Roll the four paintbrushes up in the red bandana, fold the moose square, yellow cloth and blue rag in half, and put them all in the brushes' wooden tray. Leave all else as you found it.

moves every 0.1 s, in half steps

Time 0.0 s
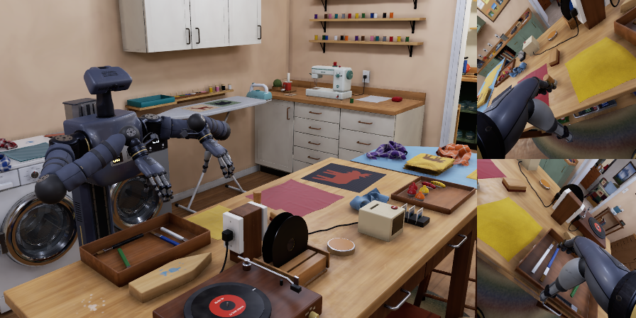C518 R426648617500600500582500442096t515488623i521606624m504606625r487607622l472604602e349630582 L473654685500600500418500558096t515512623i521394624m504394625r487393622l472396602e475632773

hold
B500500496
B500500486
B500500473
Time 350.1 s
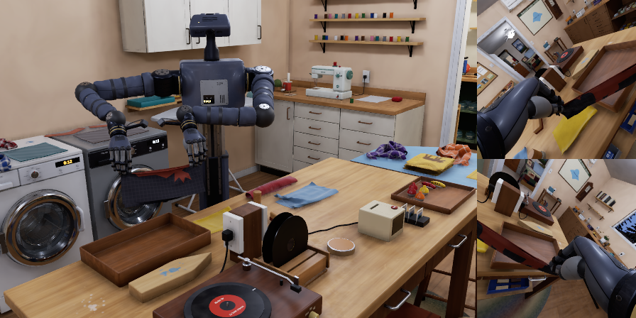C518 R393632633509595471527469409000t514543624i522550625m502549626r487547622l473549609e336577728 L450632649509595470472531591000t516458626i523446627m505451626r487453622l472451609e522598697

R500500500 B496500416
B496500417
B497500418
B497500420
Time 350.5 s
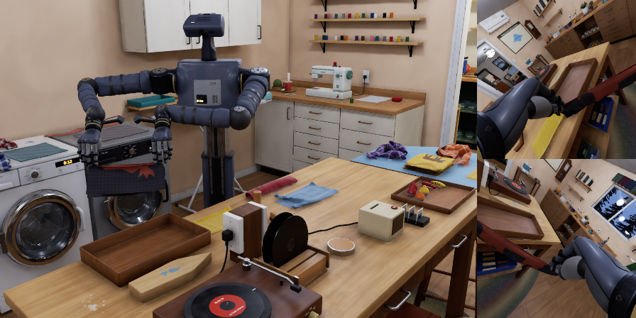C518 R357632658501595469503469405000t514544624i522550625m502549626r487547622l473549609e326577764 L416632659501595469496531595000t516458626i523446627m505451627r487453622l472451609e498598687

B496500422
B496500424
B497500426
B497500430
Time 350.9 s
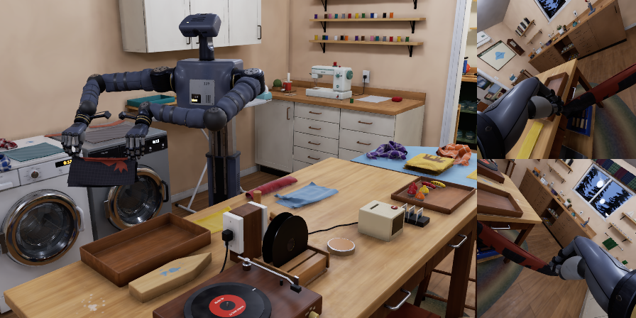C518 R330632688494595470481469407000t514544624i522550625m502549626r487547622l473549609e325577799 L389632676494595469518531593000t516458626i523446627m505450627r487453622l472451609e474598683

Ri497479489 B497500434
B497500437
R502498498 B498500441
B498500446
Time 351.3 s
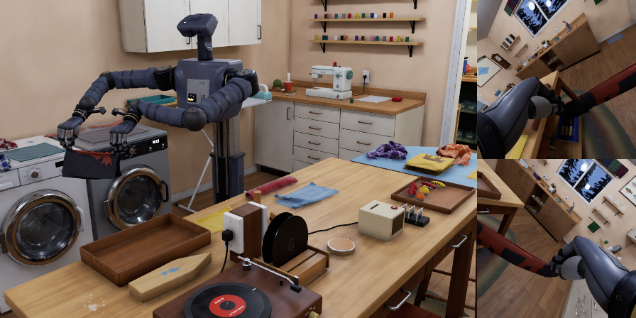C518 R315632716489595471463469412000t514545624i522551626m502549626r487547622l473549609e331577827 L370632693488595471536531588000t516458626i523447627m505450627r487453622l472451609e454598685

L502500498 B498500451
R502500498 B498500456
B498500461
B498500466
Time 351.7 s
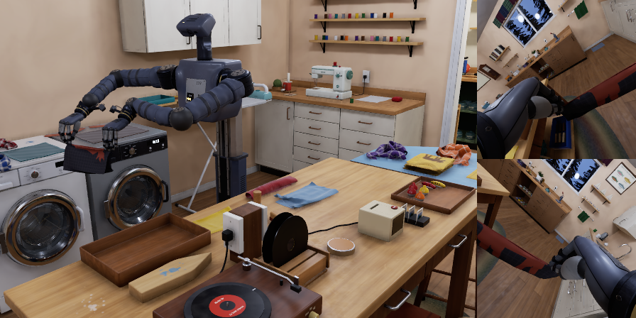C518 R307632737485595473452469418000t514545624i522551626m502549626r487547622l473549609e338577846 L359632707485595473547531583000t516458626i523447627m505450627r487453622l472451609e440598688

B499500471
R500500498 B499500477
L500500496 B499500483
R502500496 L502500496 B499500488
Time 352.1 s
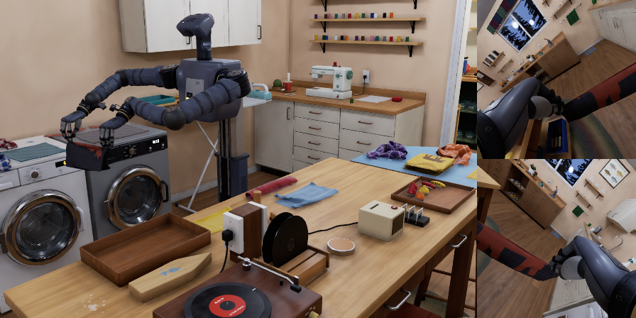C518 R304632748483595474447469421000t514545624i522551626m502549626r487547622l473549609e343577856 L354632715483595474552531579000t516457626i523447627m505450627r487453622l472451609e433598690

hold
B503500499
B511500500
B521500500
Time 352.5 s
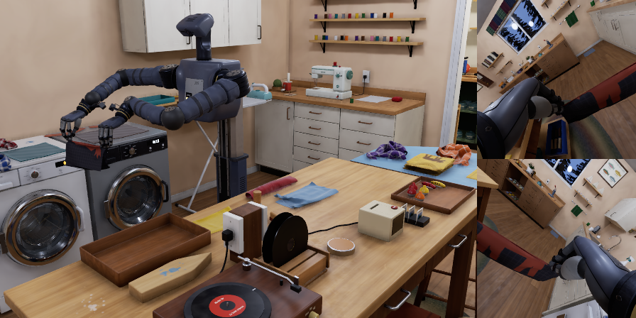C518 R303631748483595474446469422000t514545624i522551626m502549626r487547622l473549609e342577856 L352631714482595474553531579000t516457626i523447627m505450627r487453622l472451609e431598689

B531500501
B541500502
B549500501
B555500501
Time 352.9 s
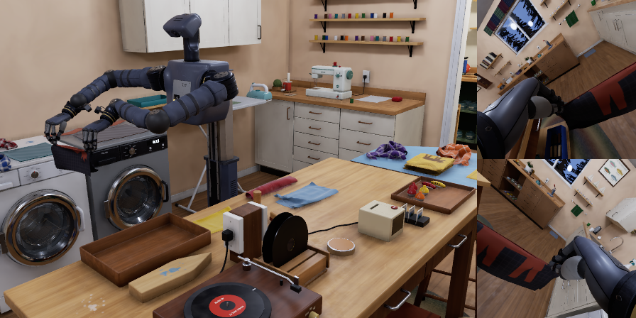C518 R289632733483595474446469422000t514545624i522551626m502549626r487547622l473549609e331577844 L338632700483595474553531579000t516457626i523447627m505450627r487453622l472451609e419598677

R498500498 B560500500
B564500500
B566500500
B565500500
